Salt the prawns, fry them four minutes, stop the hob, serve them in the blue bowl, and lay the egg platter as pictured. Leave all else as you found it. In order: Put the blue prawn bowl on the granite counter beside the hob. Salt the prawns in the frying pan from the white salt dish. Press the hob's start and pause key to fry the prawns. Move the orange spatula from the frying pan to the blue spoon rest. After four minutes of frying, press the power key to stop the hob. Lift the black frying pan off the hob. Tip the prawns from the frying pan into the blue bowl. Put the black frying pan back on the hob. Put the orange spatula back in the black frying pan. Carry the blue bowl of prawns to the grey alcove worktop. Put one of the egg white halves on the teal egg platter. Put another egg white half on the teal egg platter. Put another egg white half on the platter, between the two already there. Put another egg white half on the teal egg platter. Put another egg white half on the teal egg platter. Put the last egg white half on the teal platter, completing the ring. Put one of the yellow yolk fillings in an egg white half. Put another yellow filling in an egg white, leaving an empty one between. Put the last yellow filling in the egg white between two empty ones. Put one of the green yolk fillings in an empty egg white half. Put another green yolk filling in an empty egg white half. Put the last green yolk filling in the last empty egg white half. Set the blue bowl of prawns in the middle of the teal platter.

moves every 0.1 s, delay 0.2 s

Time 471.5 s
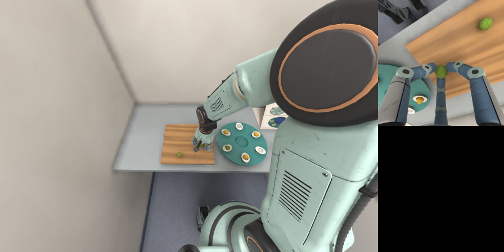C554 R520651327499600500449500586022t500482646i517509646m483510646e539517280 E500554

R545501530501507499500
R546501530501507499500
R546500530500507499500
R546500530500507499500
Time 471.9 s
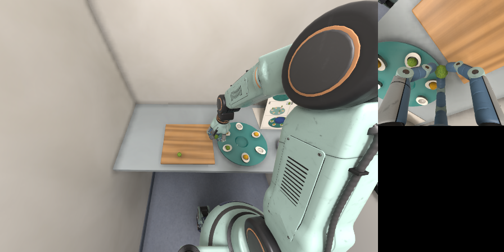C554 R540651340499600500458500591022t500482646i517509646m483510646e547520287 E500554

R545501530501507499500
R545501530501508499500
R545503529500508499500
R543506528500506499500
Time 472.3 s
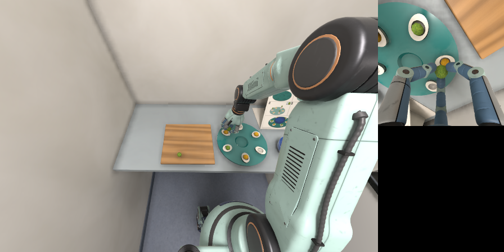C554 R560651353499600500469500595022t500482646i517509646m483510646e555525294 E500554

R535512523501503499500
R525516516
R513511509
R504503503
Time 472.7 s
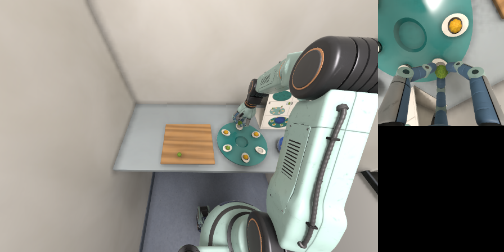C554 R578653365500600500477500597022t500482646i517509646m483510646e563533302 E500554

R500500500
hold
R499501500
R499508500
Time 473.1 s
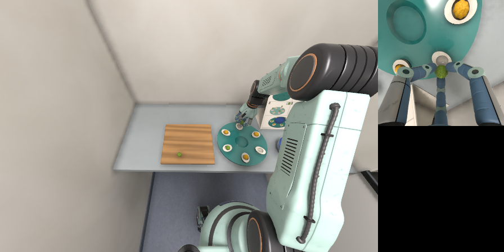C554 R582656367500600500477500597022t500482646i517509646m483510646e566536304 E500554

R499515499
R499517499
R499515500t500504498i496497498m504497498
R500509500t500501500i498499500m501499500
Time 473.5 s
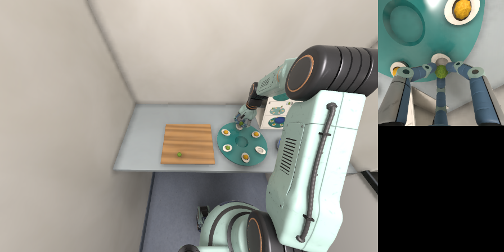C554 R581660367500600500477500597022t500482646i517509646m483510646e566537306 E500554

R500503500t500499500i501501500m499501500
Rt500497500i503502500m497502500
Rt500495500i504502500m496503500
Rt500493500i505503500m495503500
